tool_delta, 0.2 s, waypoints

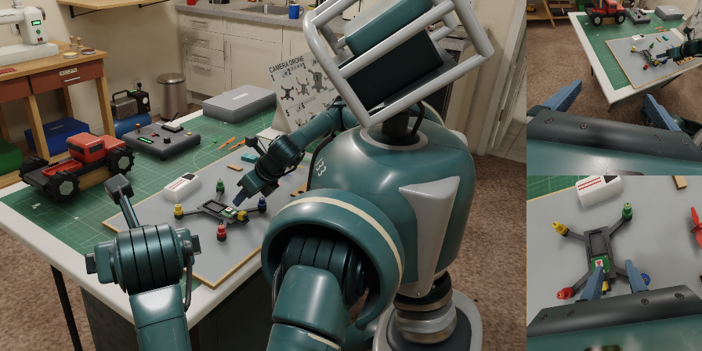R -45 601 968, -46 81 36, 60 -1 80, 39. L -167 406 501, -27 58 76, 94 1 33, 110. Base. Camera 674, 0 48 87, 100 -1 0

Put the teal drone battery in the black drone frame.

R525544514501501499513 B500500500
